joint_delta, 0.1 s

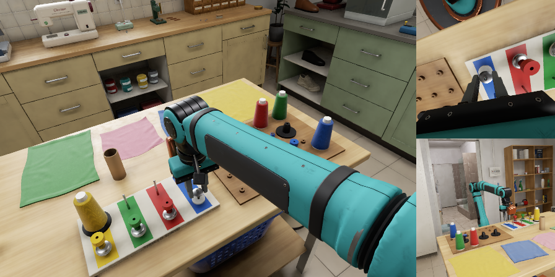R joints 8 -24 122 0 82 12, 410 -51 63, 0 0 -100, 34 94 0, 29. Camera 68 211 579, 58 -53 -63, -71 -71 -6

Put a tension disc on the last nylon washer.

R500500506500493501492
